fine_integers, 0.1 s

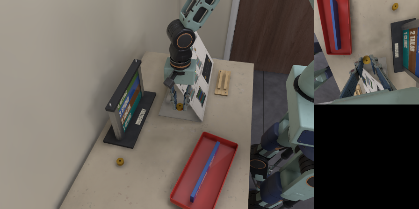R 447 50 170, 0 0 -100, 100 7 0, 25. Base. Camera 309 646 812, 24 -65 -72, -96 -29 -7
44671,4989,16999,21372,23011,72,2484,0,0,0

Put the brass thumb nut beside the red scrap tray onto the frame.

47428,4488,21399,20556,23744,72,45,0,0,0
